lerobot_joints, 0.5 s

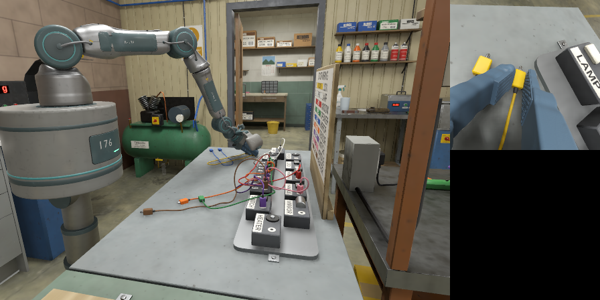R joints -45 79 78 2 -26 167, 584 548 880, 55 52 -65, 77 -61 16, 15. Torso joints 411. Base. Camera 735 -749 1237, -22 94 -25, 97 22 -2
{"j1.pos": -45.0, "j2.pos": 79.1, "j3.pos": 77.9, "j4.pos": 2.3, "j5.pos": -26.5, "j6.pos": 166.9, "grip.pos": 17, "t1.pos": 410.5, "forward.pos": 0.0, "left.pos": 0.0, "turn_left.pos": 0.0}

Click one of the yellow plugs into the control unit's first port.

{"j1.pos": -41.9, "j2.pos": 66.5, "j3.pos": 90.7, "j4.pos": -6.2, "j5.pos": -12.8, "j6.pos": 160.0, "grip.pos": 0, "t1.pos": 410.7, "forward.pos": 0.0, "left.pos": -0.1, "turn_left.pos": 0.0}
